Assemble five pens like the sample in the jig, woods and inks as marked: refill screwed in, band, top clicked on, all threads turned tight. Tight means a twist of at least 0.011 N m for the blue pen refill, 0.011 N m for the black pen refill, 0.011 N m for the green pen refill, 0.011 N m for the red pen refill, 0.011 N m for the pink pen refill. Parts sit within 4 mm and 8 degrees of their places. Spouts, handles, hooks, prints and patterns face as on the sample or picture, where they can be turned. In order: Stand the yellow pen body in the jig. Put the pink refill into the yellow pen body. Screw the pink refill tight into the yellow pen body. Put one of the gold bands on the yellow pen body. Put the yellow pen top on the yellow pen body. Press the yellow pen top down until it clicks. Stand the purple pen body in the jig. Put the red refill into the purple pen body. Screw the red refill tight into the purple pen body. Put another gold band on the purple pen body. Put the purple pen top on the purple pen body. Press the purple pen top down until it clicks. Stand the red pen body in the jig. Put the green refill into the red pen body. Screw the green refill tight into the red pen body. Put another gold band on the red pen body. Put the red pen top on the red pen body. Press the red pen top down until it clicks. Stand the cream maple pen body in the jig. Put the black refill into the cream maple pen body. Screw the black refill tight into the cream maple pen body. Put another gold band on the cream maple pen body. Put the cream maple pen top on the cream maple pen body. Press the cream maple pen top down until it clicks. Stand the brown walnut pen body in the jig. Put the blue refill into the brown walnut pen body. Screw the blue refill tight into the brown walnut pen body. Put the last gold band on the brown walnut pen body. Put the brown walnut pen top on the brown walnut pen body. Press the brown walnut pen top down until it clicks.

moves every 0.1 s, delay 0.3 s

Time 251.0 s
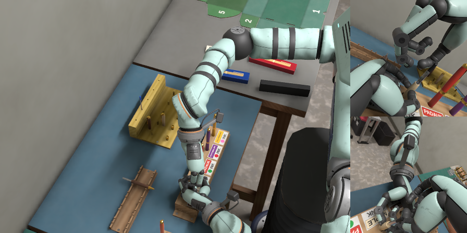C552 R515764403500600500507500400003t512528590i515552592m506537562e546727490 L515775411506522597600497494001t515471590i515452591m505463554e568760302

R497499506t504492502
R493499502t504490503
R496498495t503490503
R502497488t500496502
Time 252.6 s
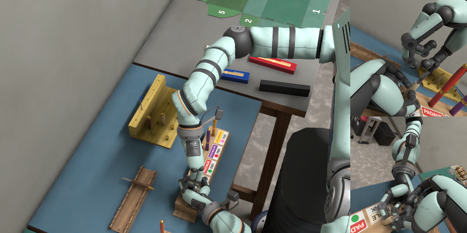C552 R515764406500600500507500400000t513533588i515552592m506537562e546727492 L515775411506522597600497494001t515471590i515452591m505463554e568760302

Rt498499500
Rt498501500
hold
Rt499501500
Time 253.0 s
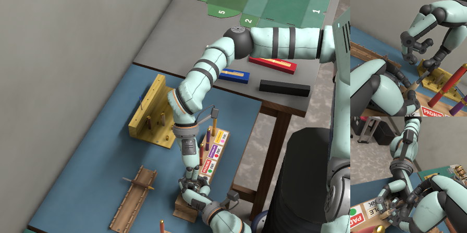C552 R512764406500600500507500400007t517525591i515552592m506537562e546728491 L515775411506523597600497494001t515471590i515452591m505463554e568760302

R503498505
R505498511499500502500
R507497511498500504500
R509497507497500507500
R508497503497500507500
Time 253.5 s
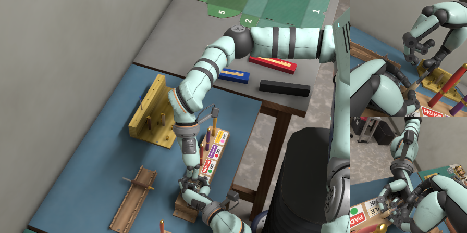C552 R513764407500600500506500400005t515527591i515552592m506537562e546728492 L515775411506523597600497494001t515471590i515452591m505463554e568760302

R505498501498500504500
hold
hold
Rt500502500i500496500
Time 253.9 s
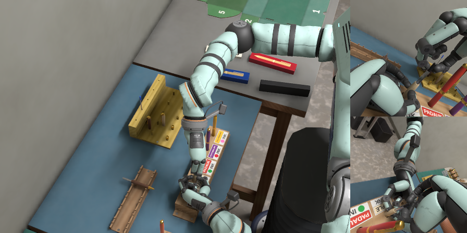C552 R515763410491599496507497400005t515527591i515552592m506537562e548729499 L515775411506523597600497494001t515471590i515452591m505463554e568760302

Rt500504500i501494500
R501498500t500504500
Rt500504499i501494499
Rt500503500i500495499
Rt500501500i500499500
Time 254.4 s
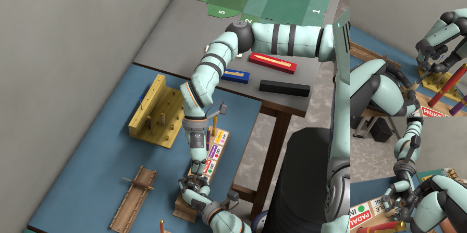C552 R515763410490599496507496400002t515528591i515549592m506537562e548730499 L515775411506523597600497494001t515471590i515452591m505463554e568760302

Rt501504497i501494496m500500499
Rt502510493i503489492m500500497
R501498501500501500500t502515490i503485489
R501498501500505500500t502514491m500500497e500495503
R502498502499509500500t502515491i504484489m500500497
R502498502498514500500
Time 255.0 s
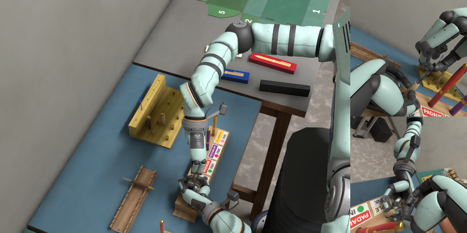C552 R515763409490599496507496400000t515532590i516545592m506537561e548729499 L515775411506523597600497494001t515471590i515452591m505463554e568760302

R501498502498518499500m500500497
R501498502498520499500
R501498502498520500500
R502498502498520500500m500500498 Lt499497499i501505498
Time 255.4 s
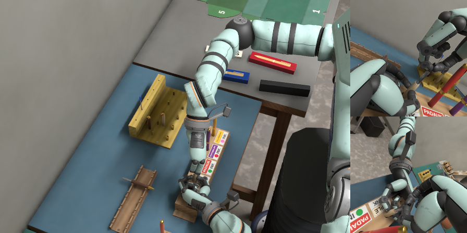C552 R515763410490599495493495400000t514532590i516544592m506537557e549727501 L515775411506523597600497494001t515471590i515452591m505463554e568760302

R502498502498521499500
R501498502498521499500
R501498503498520499500m500501499
R502498503499516500500
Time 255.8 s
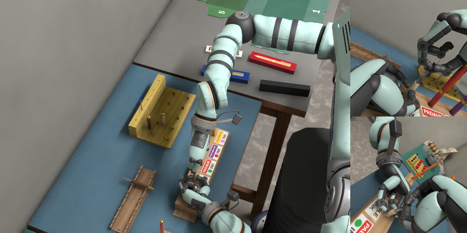C552 R515763410490599495464492407000t513532590i516544592m506537555e549724504 L515775411506522597600497494000t515470590i515452591m505463554e568760302

R502498502499511500500
R502498502499506500500
hold
hold
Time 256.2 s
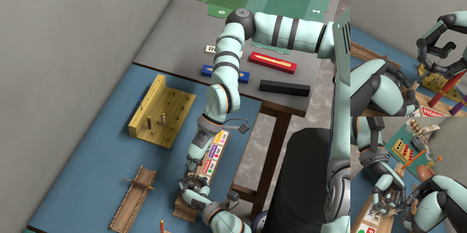C552 R515763410490599496439491422000t513532590i516544592m506537553e549722503 L515775411506522597600497494000t514470590i516452592m505463554e568760302

R502498502500507500500
R502498503499516499500
R502498503498524499500
R502498503498531499500
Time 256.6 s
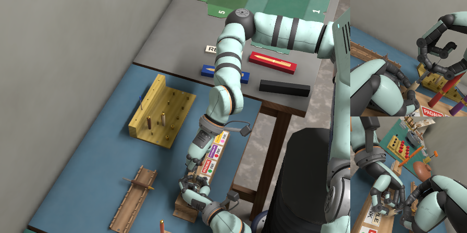C552 R515763410490599495434490425000t512532590i516544592m506538553e549722503 L515775411506522597600497494000t514470590i516452592m505463554e568760302

R503498503497534499500
R503498503497533499500
R502498502498527499500
R502498502498519500500
